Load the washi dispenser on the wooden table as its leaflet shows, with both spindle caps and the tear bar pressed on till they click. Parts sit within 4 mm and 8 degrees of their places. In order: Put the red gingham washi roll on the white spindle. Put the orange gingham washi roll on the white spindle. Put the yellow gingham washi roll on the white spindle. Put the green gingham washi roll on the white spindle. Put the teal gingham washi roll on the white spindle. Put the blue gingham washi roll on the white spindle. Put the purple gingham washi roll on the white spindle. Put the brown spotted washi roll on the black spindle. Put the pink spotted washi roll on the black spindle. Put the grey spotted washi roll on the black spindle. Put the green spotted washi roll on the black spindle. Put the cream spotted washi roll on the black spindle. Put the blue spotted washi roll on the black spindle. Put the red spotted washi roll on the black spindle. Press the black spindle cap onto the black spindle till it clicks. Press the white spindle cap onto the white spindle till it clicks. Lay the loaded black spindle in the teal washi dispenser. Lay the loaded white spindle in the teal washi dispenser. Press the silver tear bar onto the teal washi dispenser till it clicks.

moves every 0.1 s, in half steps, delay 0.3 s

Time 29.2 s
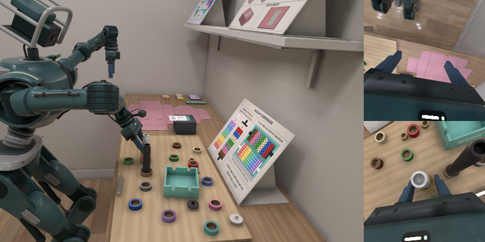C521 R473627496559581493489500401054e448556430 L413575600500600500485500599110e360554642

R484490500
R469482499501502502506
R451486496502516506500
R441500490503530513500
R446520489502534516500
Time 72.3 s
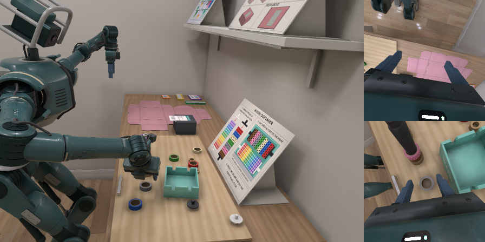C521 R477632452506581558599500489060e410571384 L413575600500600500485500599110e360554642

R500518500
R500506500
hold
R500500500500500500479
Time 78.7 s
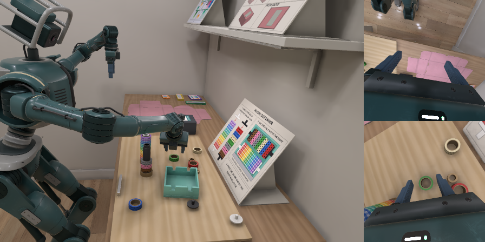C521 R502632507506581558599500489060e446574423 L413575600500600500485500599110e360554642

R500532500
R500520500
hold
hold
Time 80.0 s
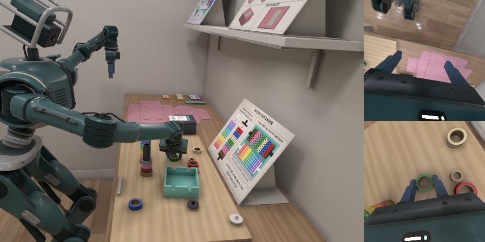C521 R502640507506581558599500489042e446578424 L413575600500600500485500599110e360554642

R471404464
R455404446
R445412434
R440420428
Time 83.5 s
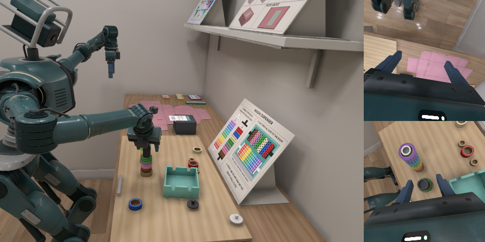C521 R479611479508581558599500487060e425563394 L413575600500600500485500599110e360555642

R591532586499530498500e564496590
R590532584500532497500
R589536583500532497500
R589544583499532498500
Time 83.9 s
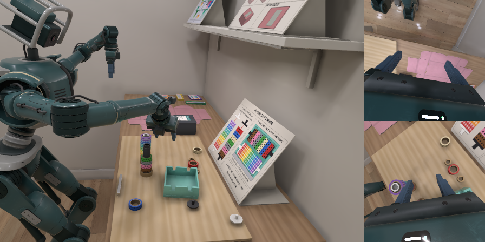C521 R497611496516581556596501471060e440561412 L413576600500600500485500599110e360555642

R585548578499530498500
R578556573500524497500
R568560563500518497500
R547552547
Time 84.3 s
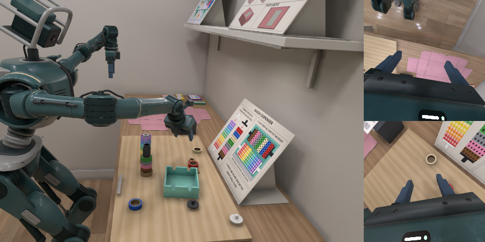C521 R516619514528581551587501450060e450564435 L413575600500600500485500599110e360555642

R530536528500504497500
R516520510
R505508503
hold
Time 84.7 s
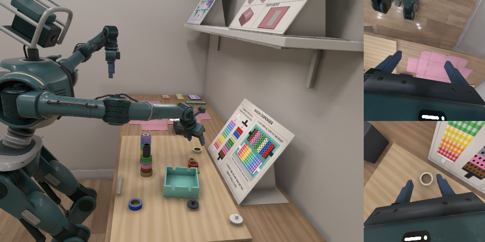C521 R528630527534581547581500441060e452573454 L413576600500600500485500599110e360555642

hold
hold
hold
R500516500
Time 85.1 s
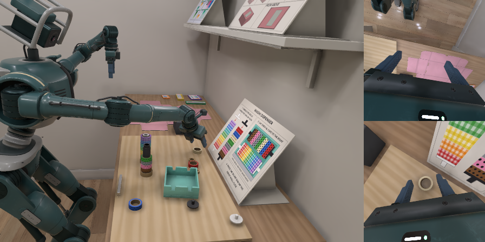C521 R529632528535581547581500441060e452574455 L413575600500600500485500599110e360555642

R498532501500500500494
R498540501
R500534500
R500518500
hold
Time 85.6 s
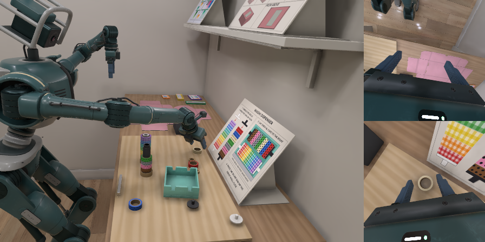C521 R529636528535581547581500441054e452577456 L413575600500600500485500599110e360555642

hold
R502500499500500500479
hold
hold
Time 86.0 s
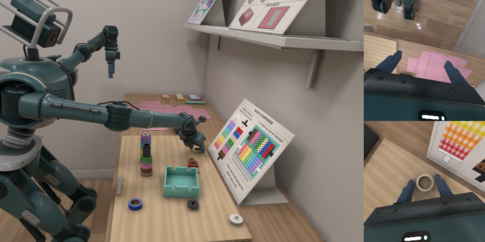C521 R529640528535581547581500441054e452579457 L413575600500600500485500599110e360555642

hold
hold
hold
hold
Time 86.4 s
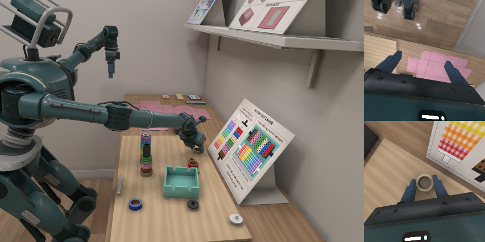C521 R529640528535581547581500441041e452579457 L413575600500600500485500599110e360555642

hold
R486488486
R468474469500498500500
R449458449500492500500
R433446435500484503500
R427438428500478503500e477452388
R426438429501474502500e469458397
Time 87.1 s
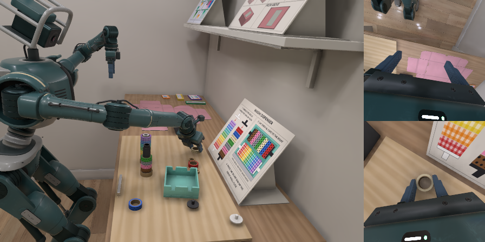C521 R525636523535581548581499442041e452573444 L413575600500600500485500599110e360555642

R423436428501472502500e460468399
R423436428500470503500
R426436429500470503500
R426438429500470503500
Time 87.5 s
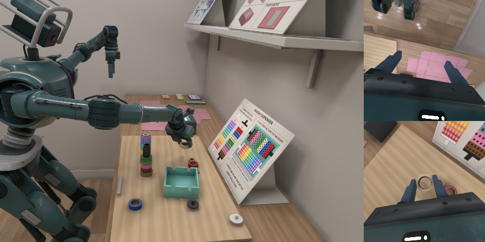C521 R509623508527581553590499456041e445563420 L413576600500600500485500599110e360555642

R426436429500472500500
R424440427500474500500
R426460429501480502500
R432486434500484503500
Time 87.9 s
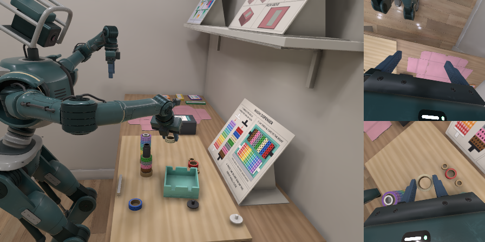C521 R493609493515581557597500475041e434561403 L413576600500600500485500599110e360555642

R450506450
R467514468
R486512486
R496506495
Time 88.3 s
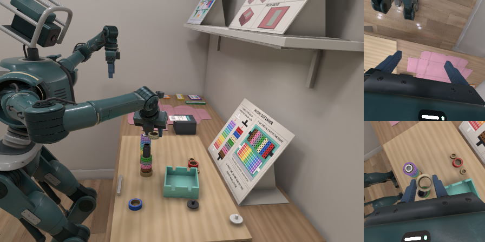C521 R478603478507581558599499488041e421562391 L413575600500600500485500599110e360555642

hold
R500500500
hold
hold
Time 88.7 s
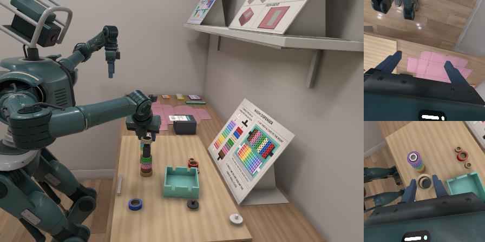C521 R475605475507581558599500489041e419563389 L413575600500600500485500599110e360555642

R500514500
R500528500
R500544500
R500550500e499506498
R500550500
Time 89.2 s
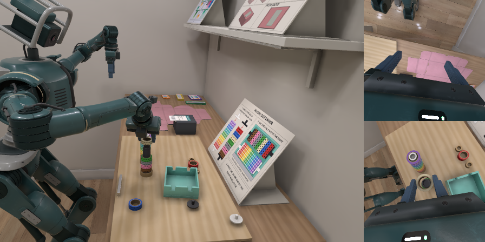C521 R475608475506581558599500489041e419564389 L413575600500600500485500599110e360555642

R500542500502500499514
R499528498500500500513
hold
hold
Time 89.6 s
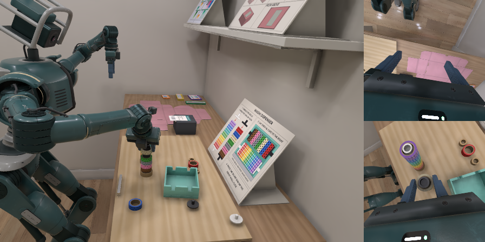C521 R475618475507581558599500489042e420566389 L413575600500600500485500599110e360555642

hold
hold
R499506476
R497512448500500500506
R497522416
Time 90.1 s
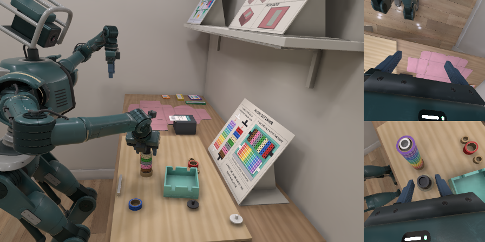C521 R475619475507581558599500489054e420566389 L413575600500600500485500599110e360555642

R494528393
R492530381
R492530381
R495528387
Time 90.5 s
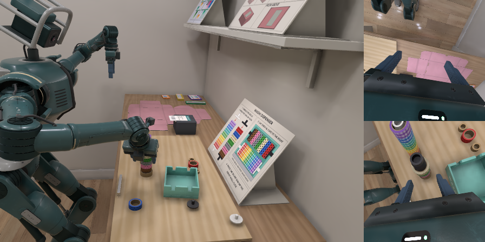C521 R474624458507581558599500489060e410569383 L413575600500600500485500599110e360555642

R495526397
R496520421
R497514448
R499508476500500500500
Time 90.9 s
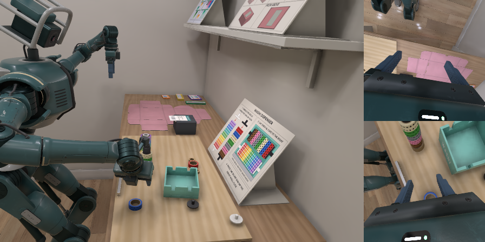C521 R473630434507581559599500489060e399571379 L413575600500600500485500599110e360555642

hold
hold
hold
hold
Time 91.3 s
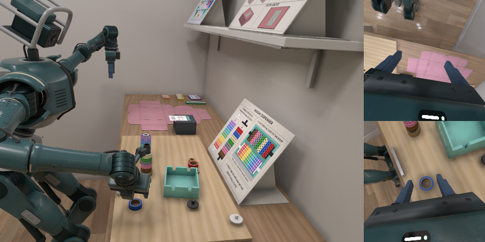C521 R472632426507581559599500489060e397571378 L413575600500600500485500599110e360555642

R500516500
R502534499500500500494
R502540499
R500534500
R500518500
R500506500
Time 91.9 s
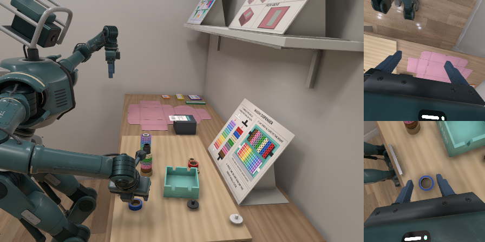C521 R472636426506581559599500489054e398572379 L413575600500600500485500599110e360555642

hold
R500500500500500500479
hold
hold
hold
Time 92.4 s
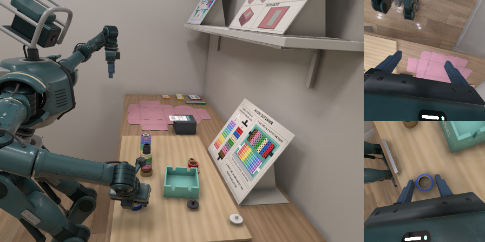C521 R472640426506581559599500489054e399572379 L413575600500600500485500599110e360555642

hold
hold
hold
hold
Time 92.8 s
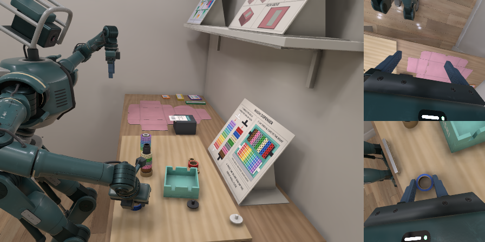C521 R472640426506581559599500489042e399572379 L413575600500600500485500599110e360555642

R502482519
R502460542
R503436564e508488501
R505418580e519484505
R506412587e527484509
R505410590e532484515
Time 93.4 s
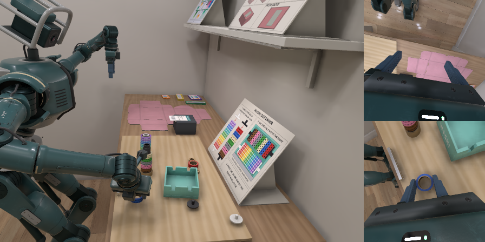C521 R473632434507581559599500489042e399571379 L413575600500600500485500599110e360555642

R505410590e541482519
R505414590e546476522
R505436593
R505460593
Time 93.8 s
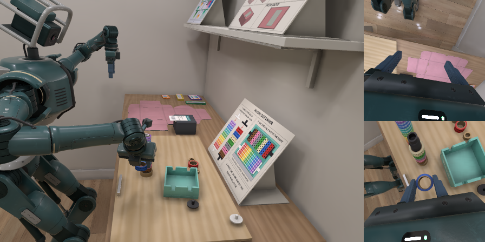C521 R474612454507581558599500489042e407567382 L413576600500600500485500599110e360555642

R504490573
R502510547
R501514520
R501506507
